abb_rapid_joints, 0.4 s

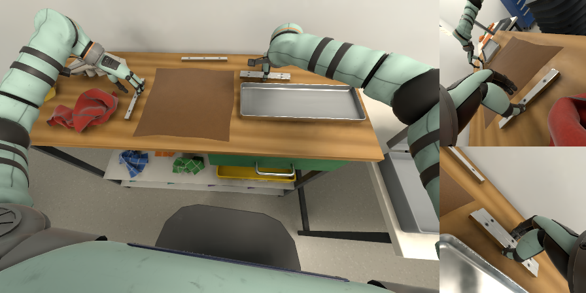R joints 86 34 -78 70 71 -69 82, 665 -71 862, 0 0 -100, 100 4 0, 24, tips 12 23 104, 16 59 105, 3 60 105. L joints 45 61 -18 75 139 -114 -40, 512 363 890, 0 0 -100, 0 100 0, 32, tips 13 -17 104, 18 -61 105, 4 -62 105. Torso joints 214. Base. Head 8 55. Camera 146 12 1314, 43 8 -90, 14 -99 -2
T_ROB_R: MoveAbsJ [85.6,33.9,-77.7,69.5,71.0,-68.8,82.1], vmax, fine, tool0;
T_ROB_R: g_MoveTo 23.8;
T_ROB_R: Set_thumb [12.4,23.1,103.9];
T_ROB_R: Set_index [16.2,59.2,104.9];
T_ROB_R: Set_middle [3.4,59.7,105.0];
T_ROB_L: MoveAbsJ [44.7,61.1,-17.9,74.6,138.8,-114.4,-39.6], vmax, fine, tool0;
T_ROB_L: g_MoveTo 31.9;
T_ROB_L: Set_thumb [12.8,-17.1,104.3];
T_ROB_L: Set_index [17.7,-61.3,105.0];
T_ROB_L: Set_middle [3.6,-61.9,105.4];
Set_torso [213.6];
Set_base [0.0,0.0,0.0];
Set_head [7.9,55.0];

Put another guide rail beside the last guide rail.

T_ROB_R: MoveAbsJ [85.6,33.9,-77.7,69.6,71.0,-68.9,82.2], vmax, fine, tool0;
T_ROB_R: g_MoveTo 8.9;
T_ROB_R: Set_thumb [16.0,53.9,90.7];
T_ROB_R: Set_index [16.6,36.6,96.9];
T_ROB_R: Set_middle [3.5,48.2,101.5];
T_ROB_L: MoveAbsJ [43.4,60.8,-17.5,75.0,137.0,-112.8,-39.8], vmax, fine, tool0;
T_ROB_L: g_MoveTo 26.0;
T_ROB_L: Set_thumb [12.8,-20.1,104.3];
T_ROB_L: Set_index [17.7,-59.8,105.0];
T_ROB_L: Set_middle [3.6,-60.4,105.4];
Set_base [0.0,0.2,0.0];
Set_head [8.1,55.0];
